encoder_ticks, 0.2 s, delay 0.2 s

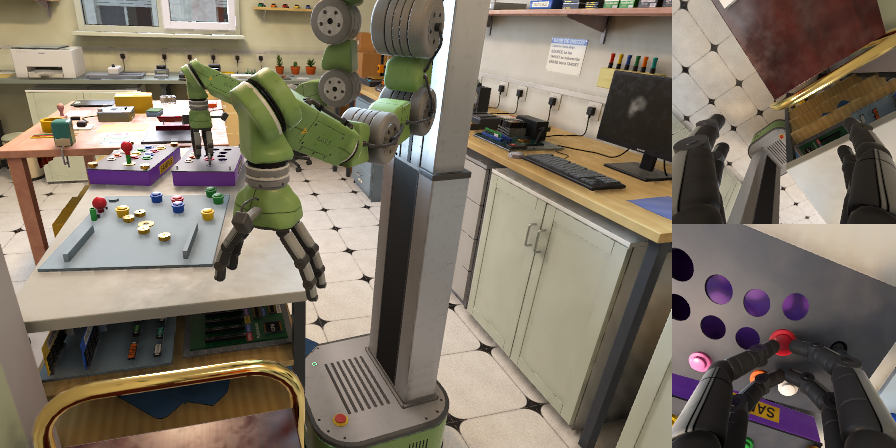R joints 38 -6 64 49 128 136 -5, 429 -471 72, 0 -1 -100, -9 100 -1, 9, tips 19 -12 145, 18 13 144, -18 6 144, -18 -6 144. L joints 38 -13 82 45 117 151 -139, 414 465 138, 0 0 -100, 79 -62 0, 126, tips 18 74 147, 18 -74 147, -18 -74 147, -18 74 147. Torso joints 752. Base. Camera 536 1050 494, -33 -85 -41, -94 34 3
2480,1980,2781,2604,3504,3601,1996,9,19,-12,145,18,13,144,-18,6,144,-18,-6,144,2482,1905,2980,2557,3381,3768,466,126,18,74,147,18,-74,147,-18,-74,147,-18,74,147,752,0,0,2048

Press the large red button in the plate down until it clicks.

2473,1941,2873,2593,3450,3685,1942,0,19,-4,143,18,0,142,-18,-1,141,-18,1,141,2486,1907,2982,2553,3381,3770,462,126,18,74,147,18,-74,147,-18,-74,147,-18,74,147,751,0,0,2048
